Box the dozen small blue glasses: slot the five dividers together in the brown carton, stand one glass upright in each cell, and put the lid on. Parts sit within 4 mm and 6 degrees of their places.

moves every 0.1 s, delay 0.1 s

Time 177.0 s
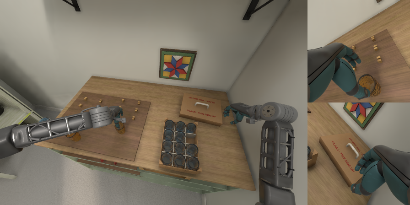C550 R606635337500600500483500599034t515522624i523571625m506571625r490541567e594626236 L446644341500600500508500400070t515496625i524411626m506411625r490459565e371581268

L440500502
L440500502
L439500503
L439500503
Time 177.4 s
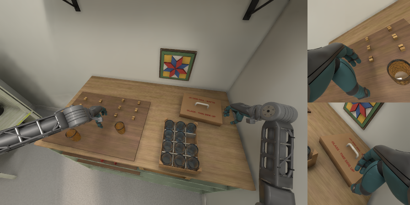C550 R606635337500600500483500599034t515522624i523571625m506571625r490541567e594626236 L421643342500600500508500400070t515496625i524411626m506411625r490459565e361577252

L439500503
L439500503
L439500503
L439501502
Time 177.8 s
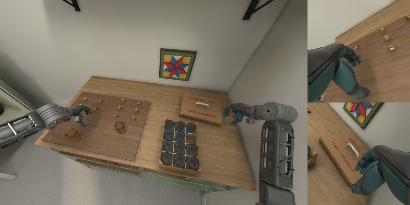C550 R606635337500600500483500599034t515522624i523571625m506571625r490541567e594626236 L396643343500600500508500400070t515496625i524411626m506411625r490459565e356572240

L439501502
L439500503e496497485
L439500503499500500500e497499489
L440500503e498501492
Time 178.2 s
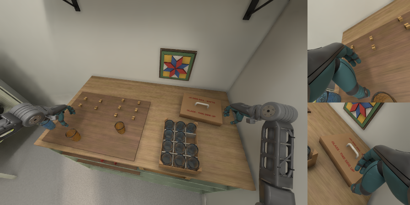C550 R605635337500600500483500599034t515522624i523571625m506571625r490541567e594626236 L372643344500600500508500400070t515496625i524411626m506411625r490459565e355570234

L439500502
L439501502
L439500503
L442501503
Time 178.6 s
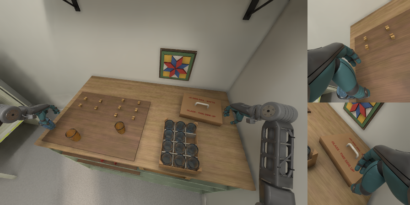C550 R606635337500600500483500599034t515522624i523571625m506571625r490541567e594626236 L350643344500600500508500400070t515496625i524411626m506411625r490459565e355570233

L451504503
L464507501
L481506501
hold
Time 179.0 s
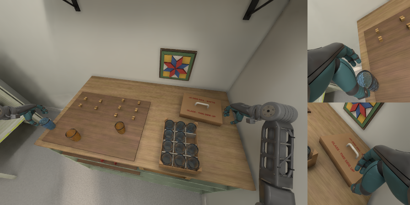C550 R606635337500600500483500599034t515522624i523571625m506571625r490541567e594626236 L332645345500600500508500400070t515496625i524411626m506411625r490459565e355572237

hold
hold
L500508500t500496500i499504500m500505500
L500516500
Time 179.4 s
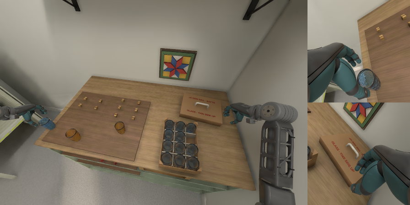C550 R606634337500600500483500599034t515522624i523571625m506571625r490541567e594626236 L332645345500600500508500400070t515496625i524411626m506411625r490459565e356572238

L501521500t500496500i500504500m500505500
L500519500t500496500i500504500m500505500
L500514500t500496500i500504500m500505500
L500509500t500496500i500504500m501505500
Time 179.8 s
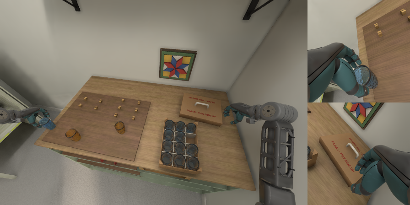C550 R605634337500600500483500599034t515522624i523571625m506571625r490541567e594626236 L332653345500600500508500400057t515490625i524417626m506419625r490459565e356574241

L500505500t500496500i500505500m501505500
Lt500496500i500505500m500505500
Lt500496500i500505500m500501500
Lt499501500i500505500
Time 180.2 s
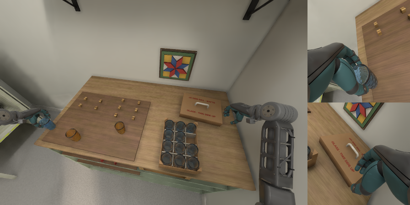C550 R606634337500600500483500599034t515522624i523571625m506571625r490541567e594626236 L332655345500600500508500400050t516487625i524422626m506422626r490459565e356574241

Lt500498500i500501500m500502500
Lt500492499i500503499m500506499r500500499
Lt501485498i499505499m500507498r500500497
L500499500t501484498i499507499m500507498
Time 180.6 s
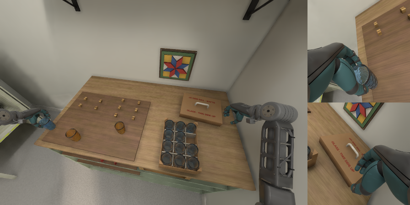C550 R606635337500600500483500599034t515522624i523571625m506571625r490541567e594626236 L332655345500600500508500400048t515487624i524423625m506423626r490459565e356574241

L500490500t501484498i499508499m500508498r500500497
L502479500r500500497
L512466499
L525458498500501500500r500500497
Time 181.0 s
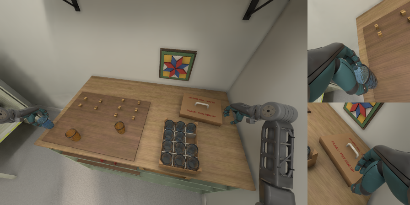C550 R605635337500600500483500599034t515522624i523571625m506571625r490541567e594626236 L333648345500600500508500400047t515486624i524424625m506423625r490459560e356572238

L538458496500502500500
L546465495500504500500r500499497
L553473494500505500500e497496484
L556479494500507500500e498499488
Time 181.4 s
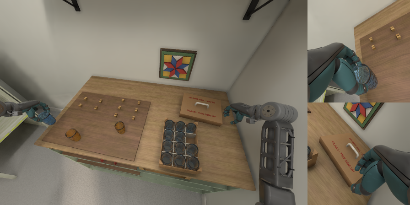C550 R606634337500600500483500599034t515522624i523571625m506571625r490541567e594626236 L351633343499600500504500400046t515486624i524424625m506424625r490458557e354568230

L558483494500509499500r499499499
L558486493500511499500
L559488493500511499500
L559490493500511500500
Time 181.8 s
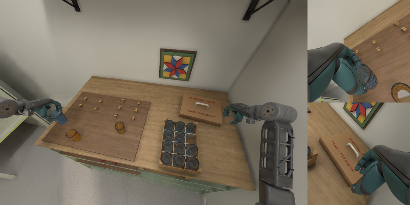C550 R606635337500600500483500599034t515522624i523571625m506571625r490541567e594626236 L371628341500600500492500400046t515486624i524424625m506424625r489457556e354569228

L559492494499512500500
L560493494500512499500
L560494493500512499500
L560495493500511500500
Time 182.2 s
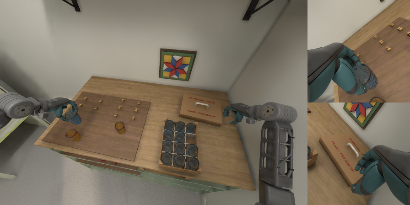C550 R605635337500600500483500599034t515522624i523571625m506571625r490541567e594626236 L398625338500600500474500403046t515486624i524424625m506424625r489457556e354569232

L559496493500511500500
L559497493500511499500
L559497493500512499500
L560498493499512500500
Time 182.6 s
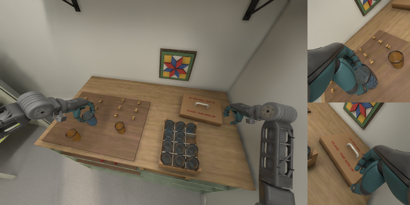C550 R606635337500600500483500599034t515522624i523571625m506571625r490541567e594626236 L419624335500600500461500408046t515486624i524424625m506424625r489457556e356570239

L560498494500512500500
L560499494500511500500
L559499494500511499500
L559499493500511499500e521508538
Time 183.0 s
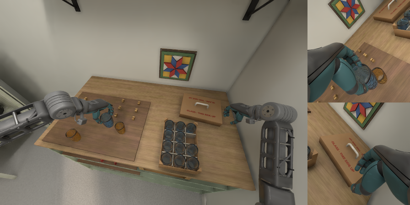C550 R605635337500600500483500599034t515522624i523571625m506571625r490541567e594626236 L443623333500600500447500415046t515486624i524424625m506424625r489457556e360574252

L559500493500512500500e524504539
L560500493500512500500
L560500494500512500500
L559500493500511499500
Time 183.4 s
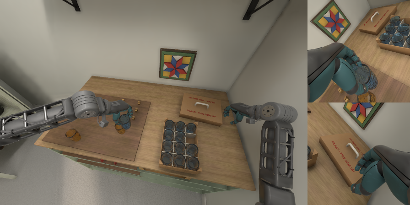C550 R606635337500600500483500599034t515522624i523571625m506571625r490541567e594626236 L471623330500600500432500426046t515486624i524424625m506424625r489457556e373578272

L559501494500511499500
L559502493501511500500
L560502494501511500500e543505532
L560502493500511500500e544503529
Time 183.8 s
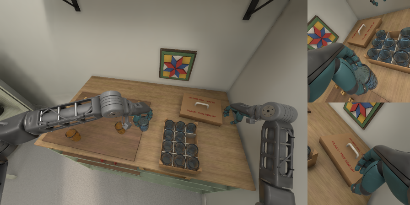C550 R606635337500600500483500599034t515522624i523571625m506571625r490541567e594626236 L492624328500600500423500436046t515486624i524424625m506424625r489457556e385580282

L559502494500512500500e546502526
L559503493500512500500
L559503494500511499500
L560504493500511499500
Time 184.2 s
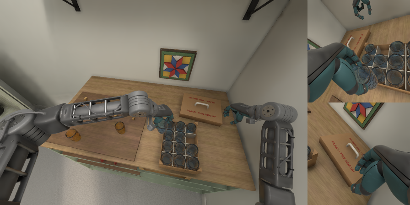C550 R606635337500600500483500599034t515522624i523571625m506571625r490541567e594626236 L519625325500600500413500451046t515486624i524424625m506424625r489457556e409582295

L559506494501510500500
L559508493501509500500e555502509
L558511494501506499500e554502505
L555513494500505499500
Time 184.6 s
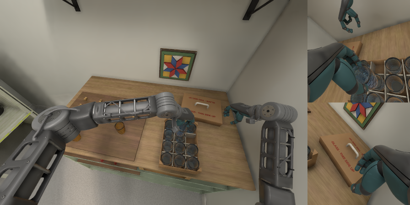C550 R606635337500600500483500599034t515522624i523571625m506571625r490541567e594626236 L543629322500600500407500462046t515486624i524424625m506424625r489457556e431584299

L544517495
L530518497
L514513499
L504505500
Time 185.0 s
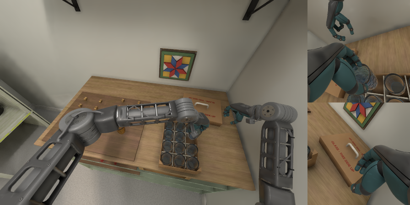C550 R606635337500600500483500599034t515522624i523571625m506571625r490541567e594626236 L556635321500600499406500465046t515486624i524424625m506424625r489457556e444587298

hold
hold
hold
L501506501
L501514502t502485498i499508499
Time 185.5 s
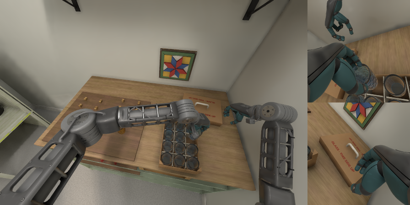C550 R606635337500600500483500599034t515522624i523571625m506571625r490541567e594626236 L556635321500600500407500464046t515486624i524424625m506424625r489457556e444587298

L501523502
L500527501
L500529500
L500528500e502511497
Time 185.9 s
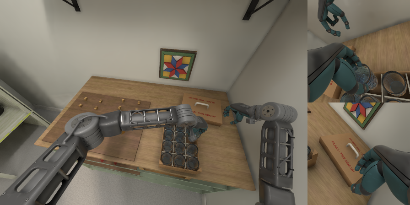C550 R605635337500600500483500599034t515522624i523571625m506571625r490541567e594626236 L557646322500600500407500464046t516486624i524424625m506424625r489457556e445593296

L500526500e502510497
L500523500e501509497
L500518499e502507498
L500512500
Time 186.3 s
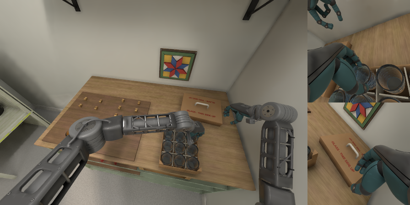C550 R606635337500600500483500599034t515522624i523571625m506571625r490541567e594626236 L557656322500600500407500464046t516486624i524424625m506424625r489457556e446596295

L500506500
hold
L500500500
hold
hold
